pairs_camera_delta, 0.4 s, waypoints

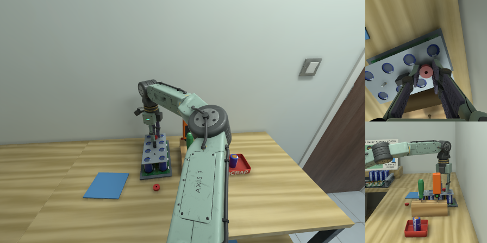R -142 73 746, 0 86 52, 24 -50 83, 26. Base. Camera 552, 0 -85 -52

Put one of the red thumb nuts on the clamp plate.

position x=+0 y=+1 z=+2 rotation rx=+0.0 ry=+15.8 rz=+9.7 grip=+15 | base forward=+0 left=+0 turn_left=+0.0
